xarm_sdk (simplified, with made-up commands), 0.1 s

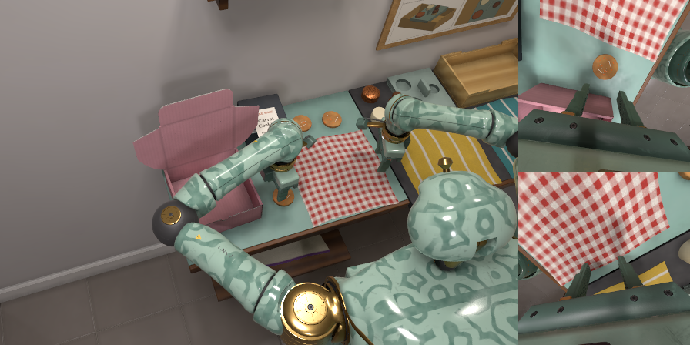R 523 -130 37, 0 0 -100, 97 -26 0, 50. L 477 183 81, 0 0 -100, -99 -16 0, 50. Base. Camera -79 427 1145, 49 -17 -86, -24 -97 5
right.set_servo_cartesian([522.5, -130.4, 37.4, 179.8, -0.1, 75.1])
right.set_gripper_position(385)
left.set_servo_cartesian([477.1, 183.3, 81.2, 179.8, -0.1, -80.6])
left.set_gripper_position(389)
base.move(0.0, 0.0, 0.0)

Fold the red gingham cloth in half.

right.set_servo_cartesian([527.5, -128.0, 36.0, 179.9, -0.1, 85.2])
left.set_servo_cartesian([497.8, 135.3, 54.3, 180.0, -0.1, -83.9])
base.move(0.1, 0.1, 0.0)
